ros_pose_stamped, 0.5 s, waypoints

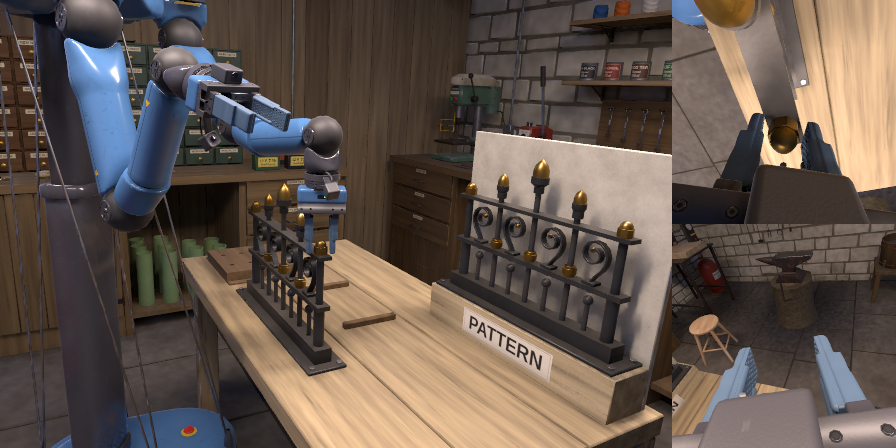R 493 -496 527, 79 -54 -29, -56 -83 0, 54. L 536 -211 260, 0 0 -100, 99 16 0, 36. Base. Camera 676 -1213 573, -11 96 -25, 99 12 3
right_pose: {position: {x: 0.4927, y: -0.4956, z: 0.5267}, orientation: {x: 0.767, y: -0.237, z: 0.570, w: 0.176}}
right_gripper: {position: 0.0543}
left_pose: {position: {x: 0.5362, y: -0.2108, z: 0.2604}, orientation: {x: 0.649, y: 0.761, z: 0.000, w: 0.002}}
left_gripper: {position: 0.0365}
base: {forward: 0.0000, left: 0.0000, turn_left: 0.000}

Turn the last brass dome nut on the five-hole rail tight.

right_pose: {position: {x: 0.4928, y: -0.4957, z: 0.5267}, orientation: {x: 0.767, y: -0.236, z: 0.570, w: 0.176}}
left_pose: {position: {x: 0.5364, y: -0.2109, z: 0.2604}, orientation: {x: 0.614, y: 0.790, z: 0.000, w: 0.001}}
left_gripper: {position: 0.0195}
